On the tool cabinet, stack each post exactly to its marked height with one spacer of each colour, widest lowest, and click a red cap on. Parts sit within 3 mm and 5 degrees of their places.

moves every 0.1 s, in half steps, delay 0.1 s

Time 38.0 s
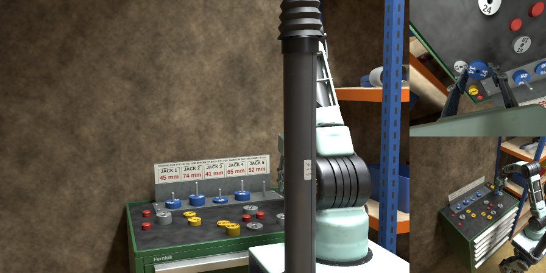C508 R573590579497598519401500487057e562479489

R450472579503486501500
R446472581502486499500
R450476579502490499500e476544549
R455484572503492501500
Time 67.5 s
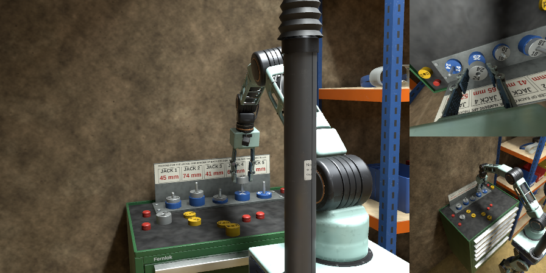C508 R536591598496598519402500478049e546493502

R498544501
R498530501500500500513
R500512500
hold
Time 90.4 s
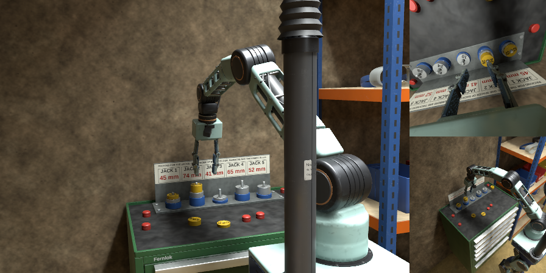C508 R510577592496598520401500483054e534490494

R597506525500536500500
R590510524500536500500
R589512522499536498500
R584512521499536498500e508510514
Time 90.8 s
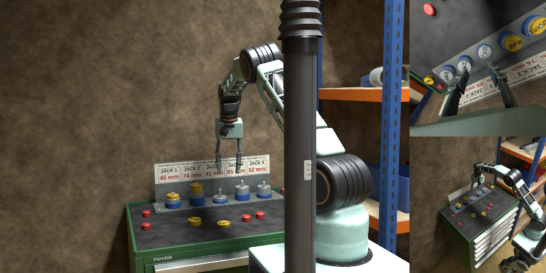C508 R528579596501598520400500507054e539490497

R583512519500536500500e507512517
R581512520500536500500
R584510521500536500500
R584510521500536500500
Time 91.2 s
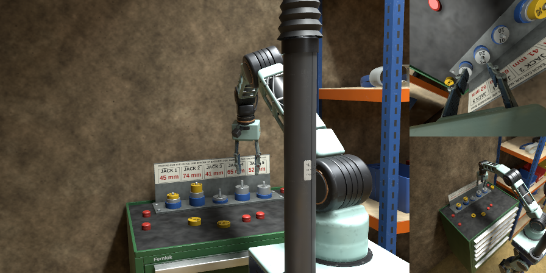C508 R546582600506598519406500534054e542493501

R584512521500536500500
R589512522500536500500
R592514523500536500500
R596518523499536498500
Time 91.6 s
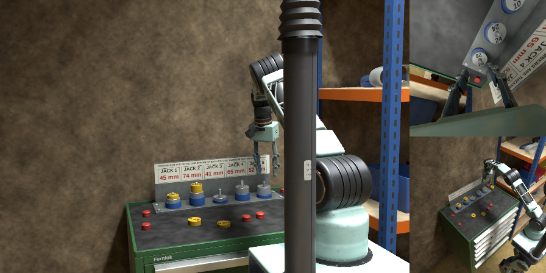C508 R565584605511598516419500558054e547498507

R595526524500532500500
R584544521502526499500
R568558516502518499500
R539556509500510500500
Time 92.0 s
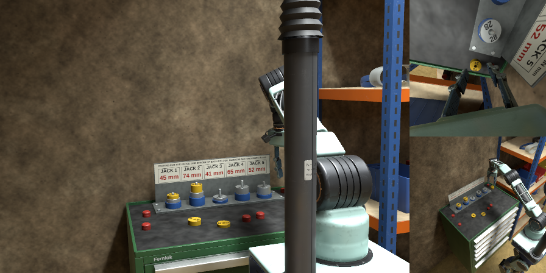C508 R584595609514598513432500574054e554507515

R514542506500504500500
R503520501
hold
R500498500502500499500
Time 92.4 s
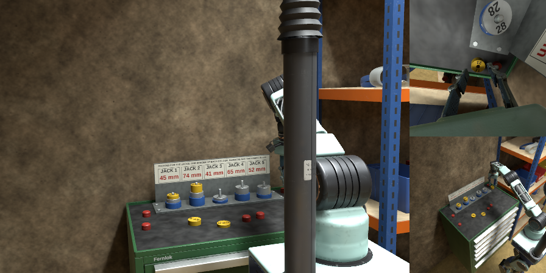C508 R585599609514598513433500574054e555509517

hold
R498500501
R498504501
R495518503
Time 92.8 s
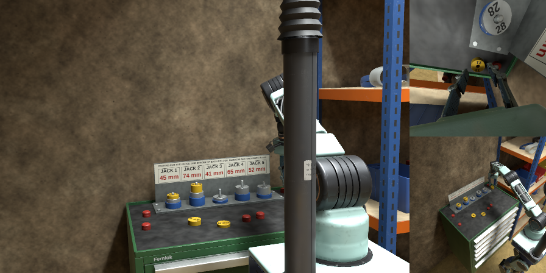C508 R585599609515598514433500574054e555509516

R492532502
R494534501
R498530501
R500516500
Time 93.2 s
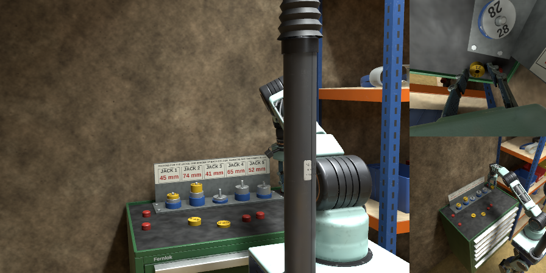C508 R584606610515598513433500574054e554512518

hold
hold
R500500500500500500476
hold
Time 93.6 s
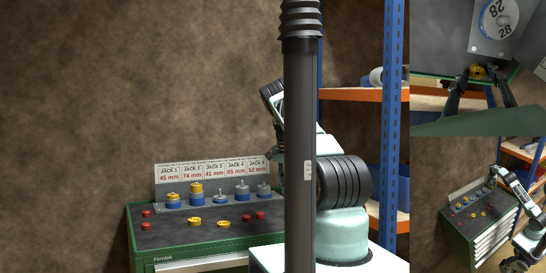C508 R584606610515598513433500574047e554512518

hold
hold
hold
hold
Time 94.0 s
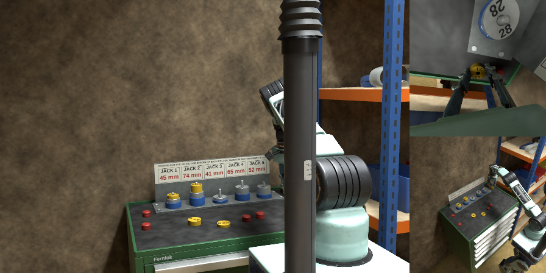C508 R584606610515598513433500574041e554512518

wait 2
R494476492500498500500
R487452480500496500500
R473440453500490500500
R455448429500484500500
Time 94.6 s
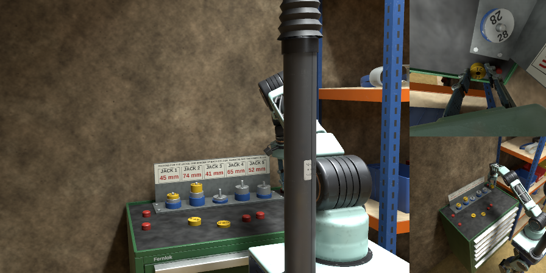C508 R580597603514598515429499571041e552504513

R438462418500478500500
R429474418497472499500
R423482428497468499500e471446434
R415484439497464499500
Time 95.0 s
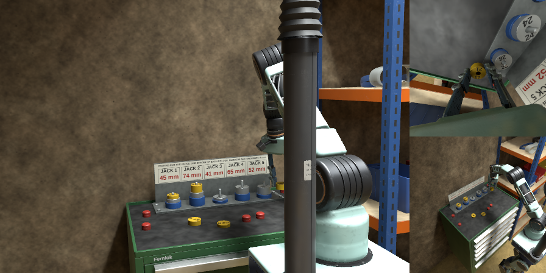C508 R564592587511598517415500553041e545488496

R409484454497464499500
R407484471498462501500
R403484489500462500500
R398484500500464500500
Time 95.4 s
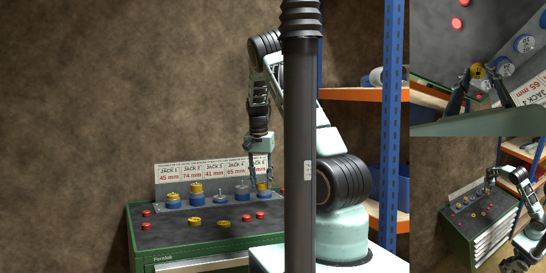C508 R546589581506598519405500531041e541482488

R395484516500466500500
R396486531501468502500
R405492542501474502500
R413498545501480502500
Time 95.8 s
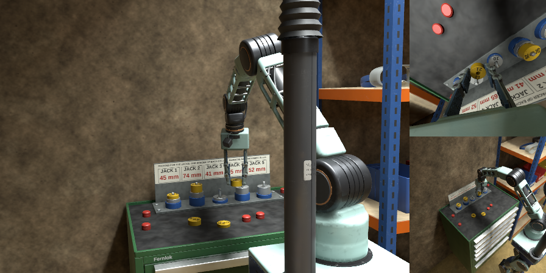C508 R522586589502598520400500506041e536487492

R435508535501486502500
R462514523
R487510509501498502500
hold
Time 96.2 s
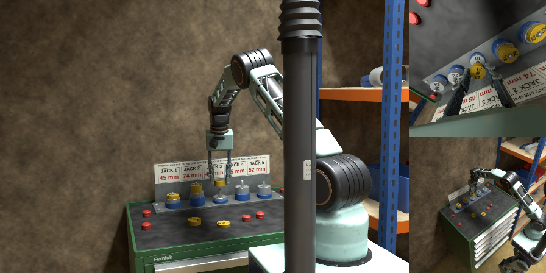C508 R514589593500598520400500501041e533493497

hold
hold
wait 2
R500510500
R500522500
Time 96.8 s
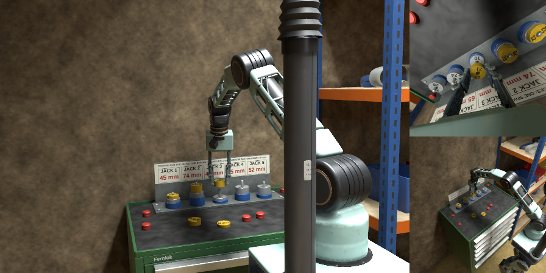C508 R514589593500598520400500502041e533493497

R500532500
R500534500
R500532500
R500528500500500500513
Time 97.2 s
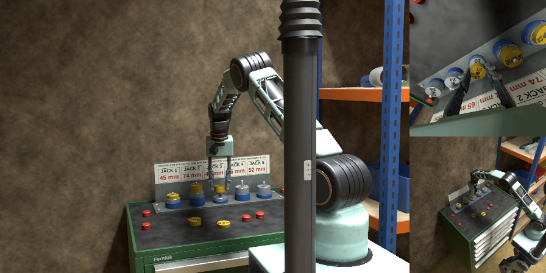C508 R514596593500598520400500502041e532496499

R500516500
hold
hold
hold
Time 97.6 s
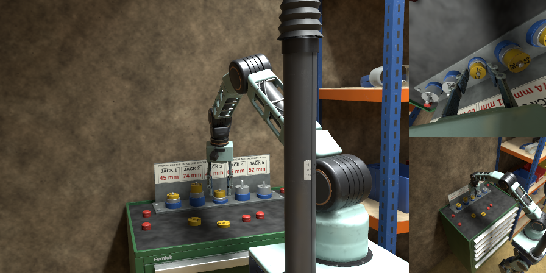C508 R514599593500598520400500502054e532496499

hold
R499476498
R498454492500498500500
R490448465500494500500
R483458434500490500500
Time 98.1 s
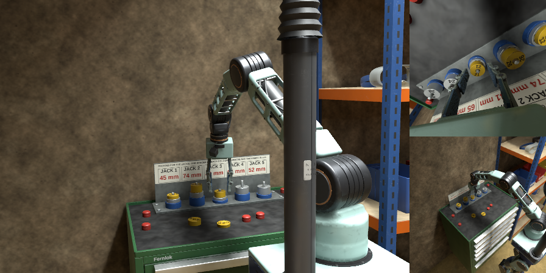C508 R514593591500598520400500501054e533492495

R473474412500484500500
R470494402499480498500
R464508399499476498500
R460514401499472498500
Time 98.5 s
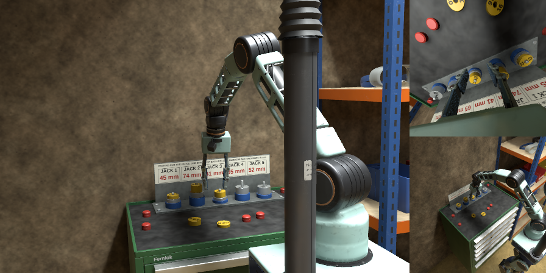C508 R507589570497598520401500485054e535481481

R457518403499470498500
R452520407498470501500
R448528417498472501500
R452534428499476498500
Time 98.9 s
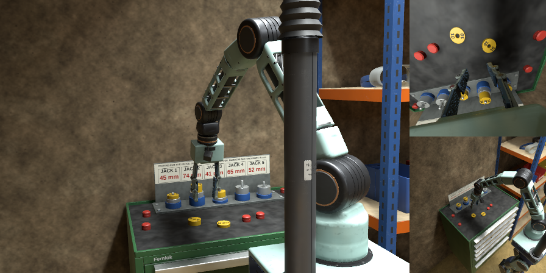C508 R498593552493598519406500466054e536476472

R466536454499484498500e482504492
R482532480e483508502
R497520495498498501500e490506507
R500506500
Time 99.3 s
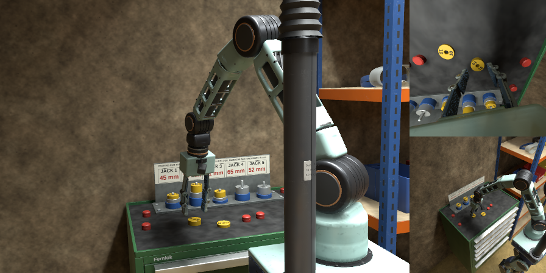C508 R492600544492598518410501457054e533476471

hold
hold
R498516501
R498532501
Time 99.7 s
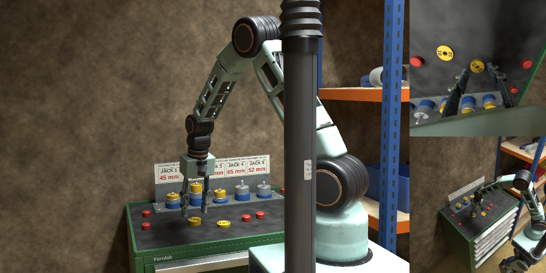C508 R492601544492598518410500457054e532477472

R500534500
R501524502
R502512499
hold
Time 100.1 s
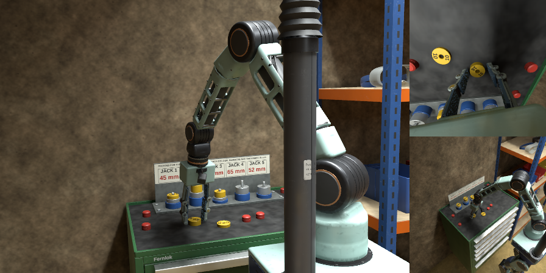C508 R492607544492598518410500457054e530479474

hold
R500500500500500500476
hold
hold
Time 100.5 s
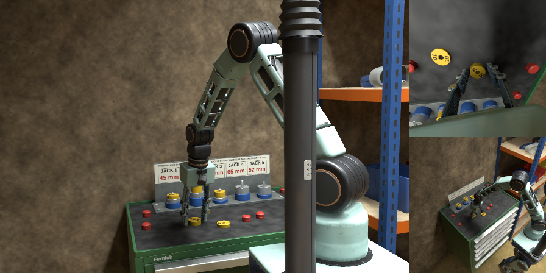C508 R492607544492598518410500457041e530479474

hold
hold
hold
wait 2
R507478510
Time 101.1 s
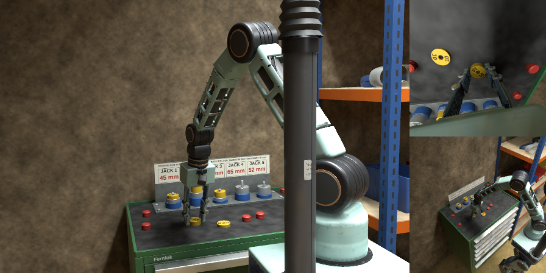C508 R492607544492598518410500457041e530479474

R517458523500502500500
R536452546
R554456566500504500500
R560462577500506500500
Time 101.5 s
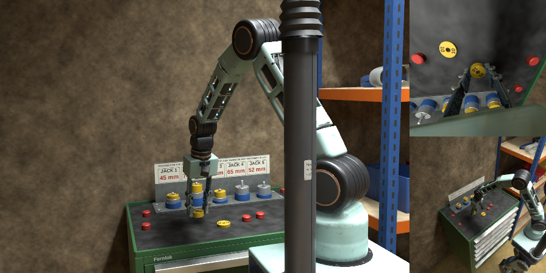C508 R497599551492598518409500458041e536477476

R563464580500506500500
R563468580501506502500
R564468581503506501500
R563468580502506499500
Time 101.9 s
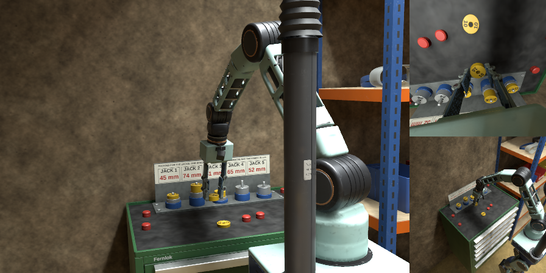C508 R511591568492598518407499462041e541479483

R561468579502506499500
R561468580502506499500
R562468578500506500500
R561472576
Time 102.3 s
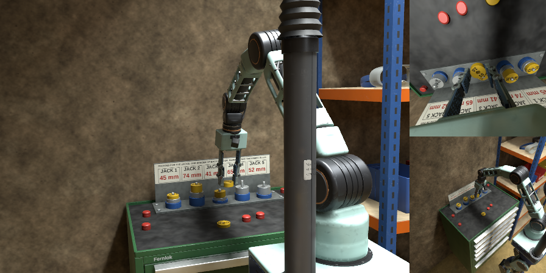C508 R525584585494598518406500466041e545484493

R556480570503504501500
R538496550
R521510527
R507510510
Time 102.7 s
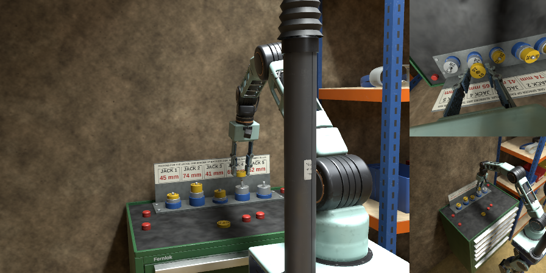C508 R536583598493598519405499469041e548490500

hold
hold
R500500500
R500502500
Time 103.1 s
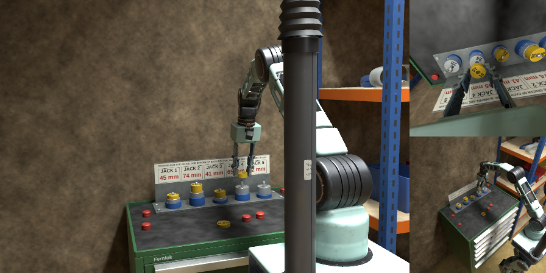C508 R536583598494598519405500469041e548490500

R500510500
R500520500
R500528500
R500532500
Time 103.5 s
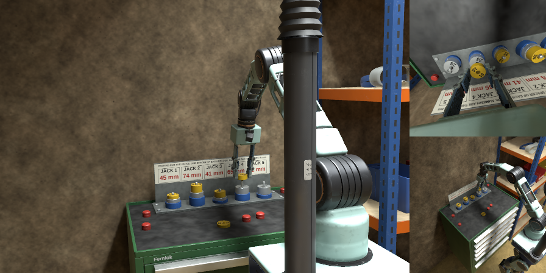C508 R536587598494598519405500469041e548491501

R500530500
R501526502500500500513
R499514503
hold
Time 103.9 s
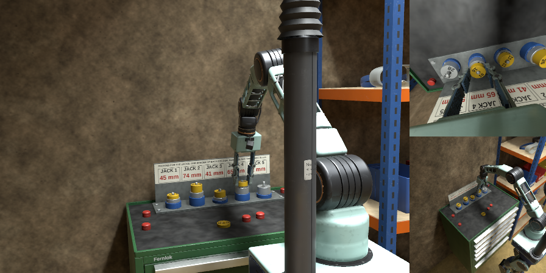C508 R536592598493598519405500468046e548493503

hold
hold
hold
R499480494
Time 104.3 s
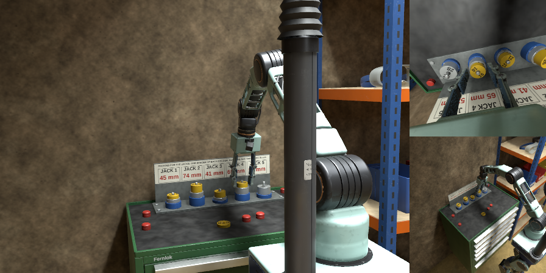C508 R536592598494598519405500469054e548493503

R496462484
R487460459
R477478433
R469496417e484454436
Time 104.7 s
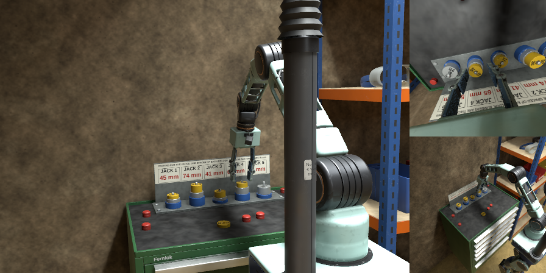C508 R533586590493598519405500468054e547485495

R469512408e485458438
R467524404
R468526406
R468526406497498499500
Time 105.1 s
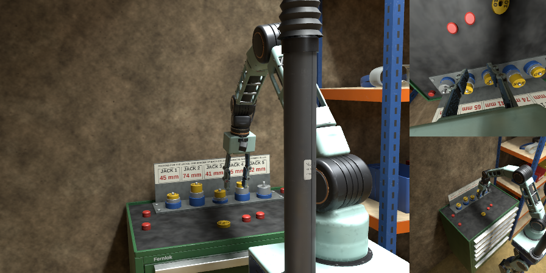C508 R525590568493598520405500468054e545477481

R469524408
R469524408
R469526408
R469528412500498500500
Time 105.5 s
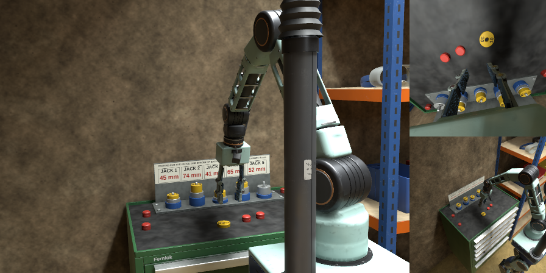C508 R518596548494598519405500468054e545472471

R473528421
R481528444
R491524471
R496514488
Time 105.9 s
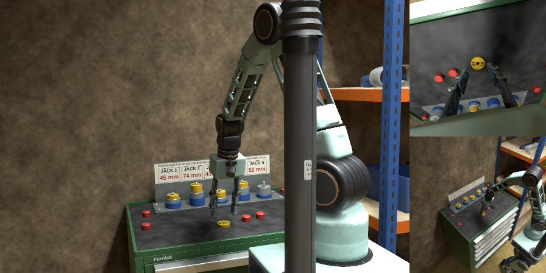C508 R515601538494598520406500467054e544471466

hold
hold
hold
R499514503
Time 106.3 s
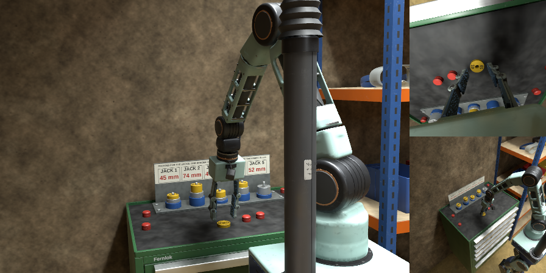C508 R514602538493598519406500467054e544471466

R499526503
R500528500
R500520500
hold
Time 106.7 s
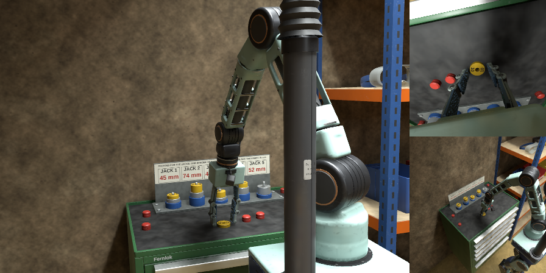C508 R514606538493598519406500467054e542472470

hold
R500500500
R500500500500500500476
hold
hold
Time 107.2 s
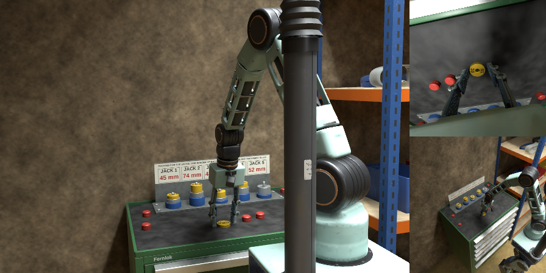C508 R514607538493598519406500467041e542472470

hold
hold
hold
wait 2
R506482508
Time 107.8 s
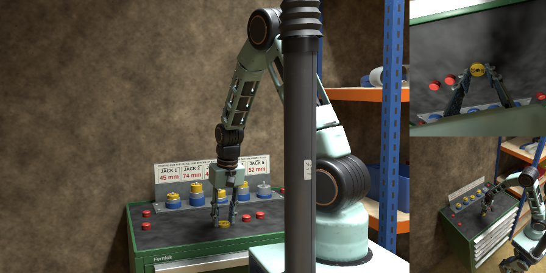C508 R514607538493598519406500467040e542473470

R514464522
R530458547
R544462569500502500500
R550470580500504500500
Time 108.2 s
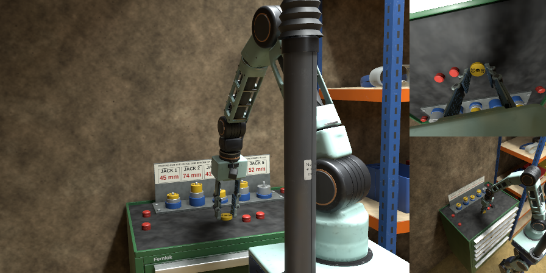C508 R521599547493598519405500468040e546472471

R552474583500504500500
R553476585500504500500
R554476584
R552476583502504499500
